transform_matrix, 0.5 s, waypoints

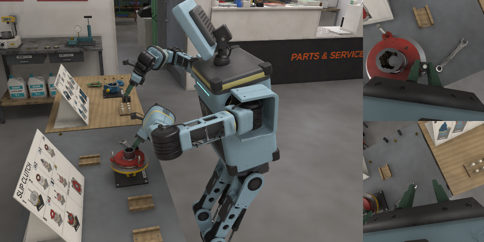R 425 -359 254, 50 -11 -86, -21 -98 0, 45. L 423 -37 120, 47 -27 -84, -50 -87 0, 21. Base. Camera 535 1213 855, -23 -87 -44, -97 24 2
right matrix: 0.840 -0.207 0.502 0.425 -0.177 -0.978 -0.107 -0.359 0.514 0.001 -0.858 0.254; gripper: 0.045
left matrix: 0.724 -0.501 0.474 0.423 -0.419 -0.866 -0.273 -0.037 0.547 -0.001 -0.837 0.120; gripper: 0.021
base: 0.000 0.000 0.000

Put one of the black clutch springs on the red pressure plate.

right matrix: 0.833 -0.168 0.528 0.484 -0.144 -0.986 -0.086 -0.321 0.535 -0.004 -0.845 0.212; gripper: 0.042
left matrix: 0.725 -0.501 0.473 0.423 -0.420 -0.866 -0.273 -0.036 0.547 -0.001 -0.837 0.141; gripper: 0.036
